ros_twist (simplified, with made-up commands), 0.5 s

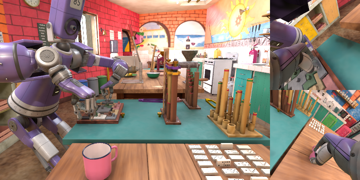R 426 -303 912, 0 0 -100, 99 14 0, 14, tips 15 26 124, 15 67 126, 6 43 74, -10 40 66. L 251 217 816, 1 -1 -100, 99 10 0, 2, tips 15 -34 124, 16 -58 125, 6 -45 63, -10 -43 55. Base. Camera 749 -771 1128, -28 93 -22, 96 29 -1

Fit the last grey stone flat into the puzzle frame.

right_twist: {linear: {x: 0.000, y: 0.000, z: 0.000}, angular: {x: 0.00, y: 0.00, z: 0.00}}
right_gripper: {position: 0.014}
right_thumb: {thumb_x: 0.000, thumb_y: 0.000, thumb_z: 0.000}
right_index: {index_x: 0.000, index_y: 0.000, index_z: 0.000}
right_middle: {middle_x: 0.000, middle_y: 0.000, middle_z: 0.000}
right_ring: {ring_x: 0.000, ring_y: 0.000, ring_z: 0.000}
left_twist: {linear: {x: 0.000, y: 0.001, z: -0.024}, angular: {x: 0.00, y: 0.00, z: 0.00}}
left_gripper: {position: 0.000}
left_thumb: {thumb_x: 0.000, thumb_y: 0.000, thumb_z: 0.000}
left_index: {index_x: 0.000, index_y: 0.000, index_z: 0.000}
left_middle: {middle_x: 0.000, middle_y: 0.000, middle_z: 0.000}
left_ring: {ring_x: 0.000, ring_y: 0.000, ring_z: 0.000}
cmd_vel: {linear: {x: 0.000, y: 0.000}, angular: {z: 0.000}}
